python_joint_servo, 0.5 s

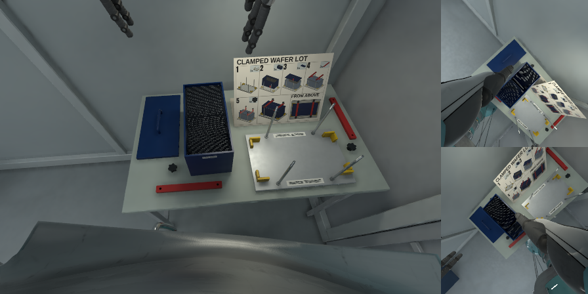R joints 105 19 -75 81 -73 85 -37, 482 38 1304, -10 88 -47, 21 -44 -87, 29, tips 57 103 75, 26 140 101, 4 154 102. L joints 116 47 -95 85 113 -78 137, 547 186 1302, 25 -85 -46, -8 -49 87, 28, tips 56 -104 74, 26 -140 101, 4 -153 102. Torso joints 418. Base. Head 4 59. Camera 103 5 1459, 52 4 -86, 8 -100 0
right.servo_j([1.830, 0.335, -1.315, 1.409, -1.277, 1.483, -0.643])
right.gripper.move(0.029)
right.move_thumb(0.057, 0.103, 0.075)
right.move_index(0.026, 0.140, 0.101)
right.move_middle(0.004, 0.154, 0.102)
left.servo_j([2.031, 0.825, -1.650, 1.476, 1.975, -1.361, 2.384])
left.gripper.move(0.028)
left.move_thumb(0.056, -0.104, 0.074)
left.move_index(0.026, -0.140, 0.101)
left.move_middle(0.004, -0.153, 0.102)
torso.move(0.418)
base.move(0.000, 0.000, 0.000)
head.move(0.075, 1.027)

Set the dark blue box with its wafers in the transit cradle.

right.servo_j([1.822, 0.336, -1.268, 1.436, -1.309, 1.510, -0.616])
right.gripper.move(0.028)
right.move_thumb(0.057, 0.104, 0.075)
right.move_index(0.027, 0.143, 0.097)
left.servo_j([1.928, 0.840, -1.455, 1.508, 1.876, -1.447, 2.433])
left.gripper.move(0.029)
left.move_index(0.026, -0.142, 0.098)
left.move_middle(0.004, -0.154, 0.102)
torso.move(0.380)
